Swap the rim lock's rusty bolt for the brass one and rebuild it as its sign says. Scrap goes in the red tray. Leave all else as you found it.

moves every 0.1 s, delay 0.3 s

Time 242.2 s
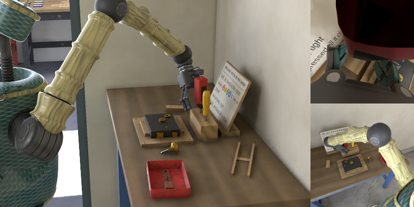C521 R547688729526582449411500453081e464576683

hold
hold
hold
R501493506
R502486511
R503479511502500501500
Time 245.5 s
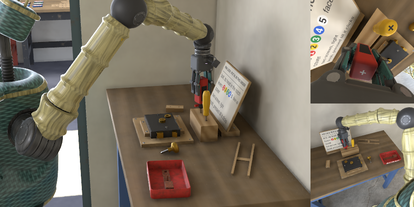C521 R551669727500600500412500453042e482571638

R499469500e494495496
R499466501e495496496
R500466501
R498467499
R490469494
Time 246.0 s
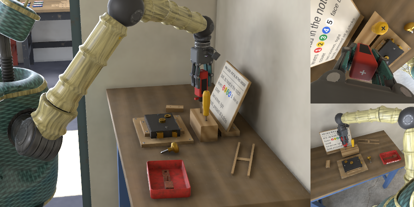C521 R551659727500600500412500453042e480569636

R480474486e484487483
R468484477499500501500e479484472
R458494470e474483466
R454498468e470483463
R453499468e470485463
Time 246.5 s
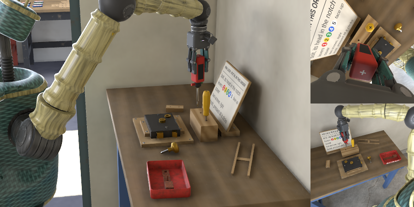C521 R545644723500600500412500453042e473564632

R456504469499500501500e473489466
R461511472e477493471
R473520481e488497482
R484525490e498499493
R494523497
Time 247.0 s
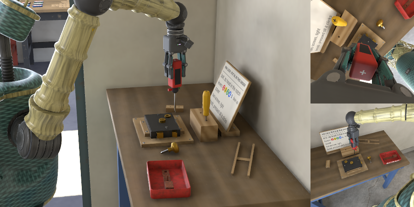C521 R521645706500600500412499453042e457556612

R498515499
R499506500
hold
hold
hold
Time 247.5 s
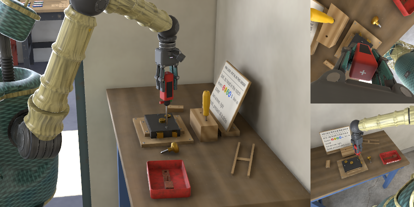C521 R515656702499600499412498453042e455555608

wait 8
R499499500
R498501500
R498502500
R498502500
R499503501
R500503501
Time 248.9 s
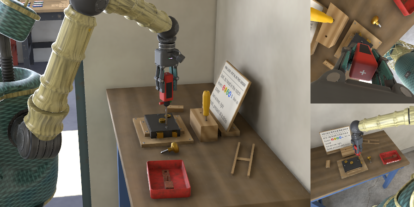C521 R514656702499600499412499453042e455555608

R500499501
R499498500
hold
hold
hold
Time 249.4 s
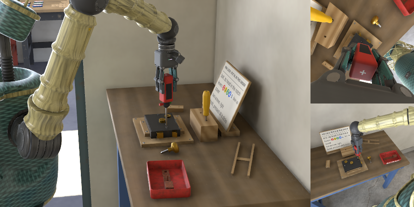C521 R514657702499600498412498453042e455555609

hold
hold
R500500500
R500503501
R499505501
R499505501
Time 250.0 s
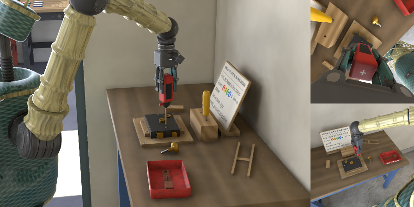C521 R514657702499600499412499453042e455555609

hold
hold
R500505500
R500505500501500501500
hold
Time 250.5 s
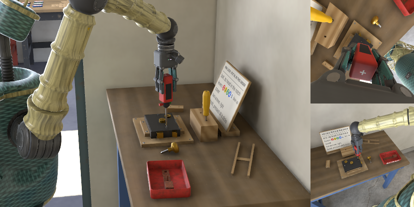C521 R514658702500600498412499453042e454554610

hold
hold
hold
hold
hold
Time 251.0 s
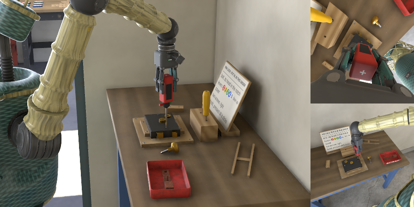C521 R514658702499600499412498453042e455555609

R499505501
hold
hold
hold
hold
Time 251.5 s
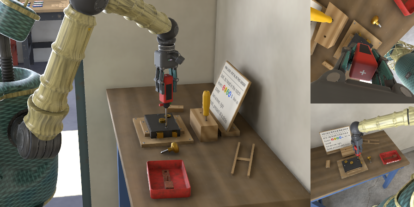C521 R514658702499600498412499453042e455555609

hold
hold
R500505500
hold
hold
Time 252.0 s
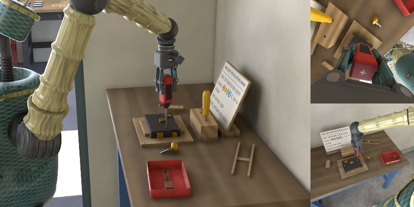C521 R514658702499600498412499453042e455555610

hold
hold
hold
hold
R499505500
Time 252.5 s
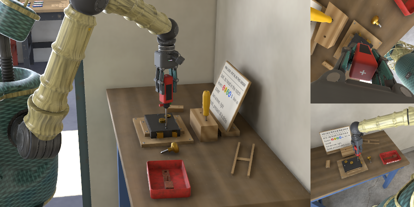C521 R514658702499600498412498453042e455555609

hold
hold
hold
hold
hold
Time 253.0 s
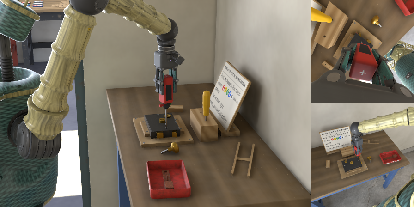C521 R514659702499600499412499453042e455555609

R499505500
hold
hold
hold
R500505500
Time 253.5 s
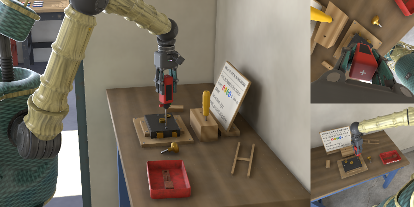C521 R514659702499600498412499452042e455555609

hold
hold
R500501500501499501500
R499497500501497501500
R499489501
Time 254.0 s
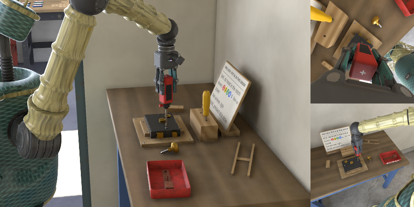C521 R514659702499600499413499451042e455555609

R498481504
R496479513
R495482524e499498517
R492490538499501500500e501499529
R489496547500502500500e501499539
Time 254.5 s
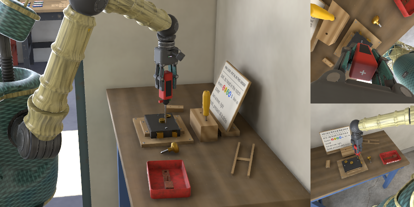C521 R514653704498600500414498449042e454555608

R488499550e501500541
R489500547501501500500e501501539
R491504537501501500500e501503533
R493508528501501500500e502504524
R496510515e503503515
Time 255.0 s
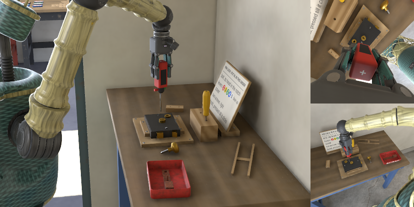C521 R509650726498600499413498451042e454554625

R499510505e503502507
R500506500e502501502
Re501500500
hold
hold
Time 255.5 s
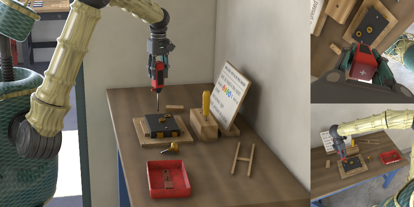C521 R507655737498600499412498452042e455555637

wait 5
R499499500
R498501500500501500500
R498502500
R499503500
R500504500500500499500
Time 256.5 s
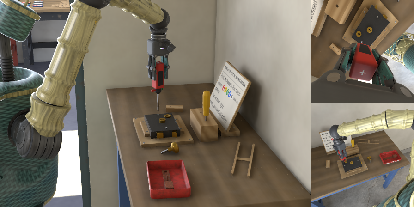C521 R507655737498600500412498452042e455555637

R500505500
R499504500
hold
R500499500
hold
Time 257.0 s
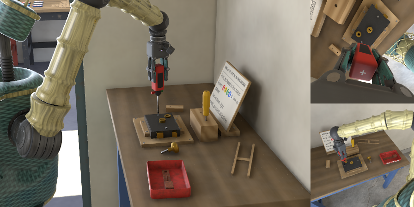C521 R506657736499600499412499453042e455555638

hold
R499499501500500500500
hold
hold
hold
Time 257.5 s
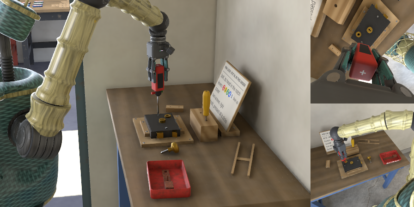C521 R506658736499600499412499453042e455555638

R499501500
R499503500
R499504500
R500505500
hold
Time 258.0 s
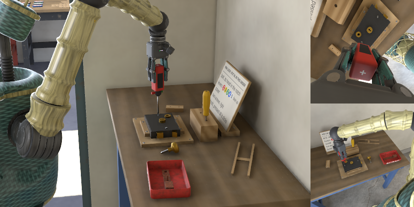C521 R506658736499600499412499453042e454555638

hold
hold
hold
hold
R500505500
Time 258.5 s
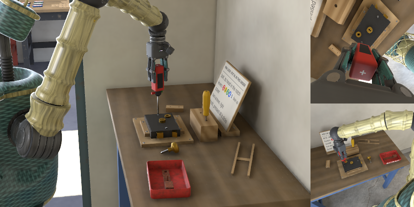C521 R506658736500600499412499453042e454555638

hold
hold
R499505500
hold
hold
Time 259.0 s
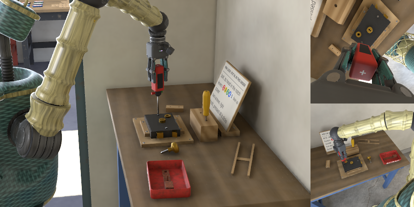C521 R506658736500600499412499453042e455555638

R500505501
hold
hold
R499505500
hold
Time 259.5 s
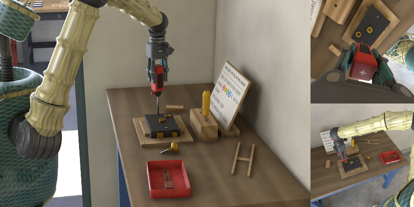C521 R506658736500600499412499453042e454555638

R500505500
hold
R500505500
hold
hold
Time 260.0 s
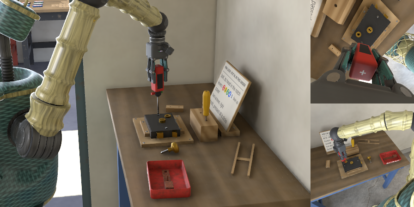C521 R506658736500600499412499453042e454555639

hold
R500505500
hold
hold
hold
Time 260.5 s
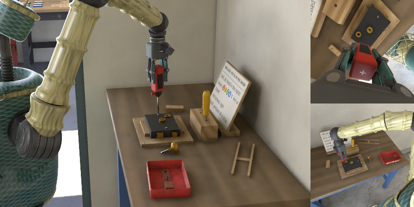C521 R506658736500600499412499453042e454555639

R499506500
hold
R500505500
hold
R500505500
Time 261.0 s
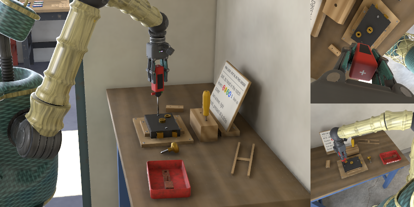C521 R506658736500600499412499452042e455555638

hold
hold
hold
hold
hold
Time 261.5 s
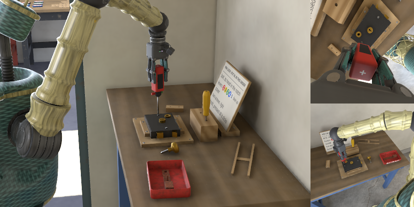C521 R506658737500600499413499451042e455555639

hold
R500502500500499501500
R500498500500497501500
R500487500
R503475499
R516471497500504500500e502499494
R532477495500508500500e509503498
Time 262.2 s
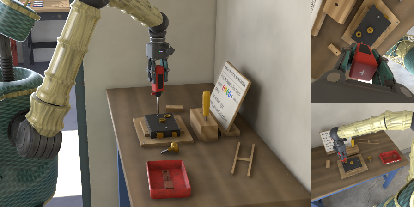C521 R506658737499600499414499450042e455555638

R548487492500512500500e515507503
R557495490500514500500e520511507
R559499490501515500500e523512509
R558500490501515500500e523513510
R551500492500513499500e521513510
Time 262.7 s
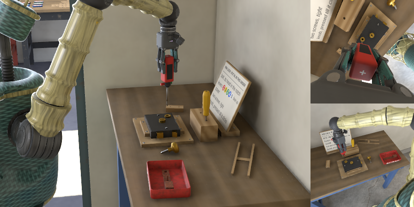C521 R520647734498600499409498459042e458557637

R541501493500510499500
R525504496500507499500
R512508498
hold
R500501500
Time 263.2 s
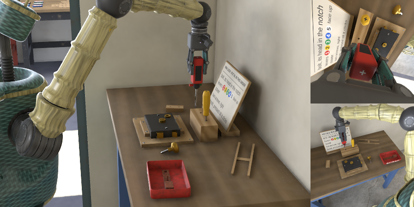C521 R549648729497600500401497483042e471564641

R499499500
hold
hold
R499502500
R499506500500500499500
R499508500
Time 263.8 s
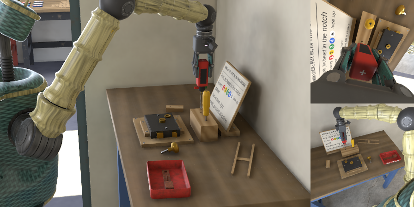C521 R552650728498600500401498486042e472565642

R499508500
R499510500
R500515500
R500519500e507504502
R499522500e508505501
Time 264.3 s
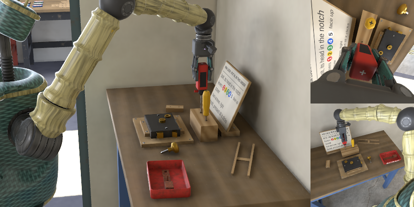C521 R552654728499600500401499486042e472565643

R499520500e506505502
R499517500e505504503
R499511501
R499508500500501500524
hold
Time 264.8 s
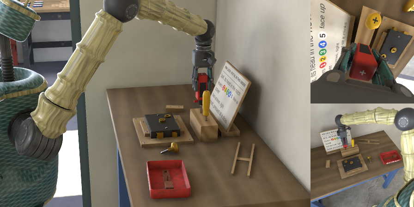C521 R552666728499600500401499486042e475567644

R500500500500500500500
hold
hold
hold
hold
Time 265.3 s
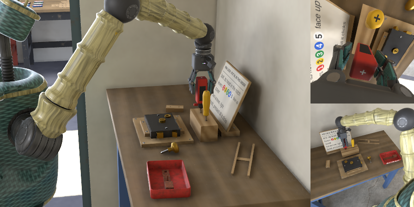C521 R552669728499600500401499486066e476568645

R497500512
R496500525
R494500536e502508525
R490500538500498500500e502508524
R476503525501492501500
R459504508503486503503
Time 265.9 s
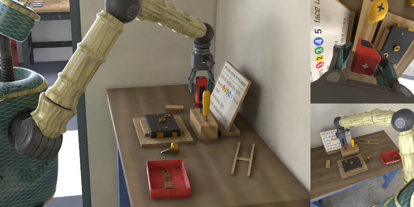C521 R551669733499600500401499486066e476569649

R447504489504481504500e493487468
R444505475504477504500e496486455
R450507467504476505500e502491448
R459507463504475506500e509498446
R475508459504474506500e518506444
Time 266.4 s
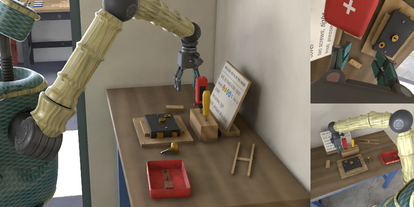C521 R534671742495600502405496468069e474568649

R490508454504474506500e524513443
R502508451504474506500e527520443
R510508449503474506500e528525444
R513508449503474506500e526528446
R513508449503474506500e522529448
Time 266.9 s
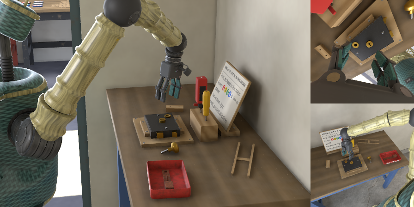C521 R516675722485599505432493427069e479567620

R513508449503475505500e519530450
R513508448503475505500
R512510449503474505500
R511513452503475505500e511531460
R509521463502481504500e512528470
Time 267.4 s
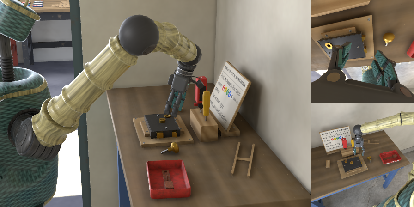C521 R522679695473596502474495404069e492582590

R507528475501488503500e511522484
R503525488500494501500e508513494
R500517496
R499508500
hold
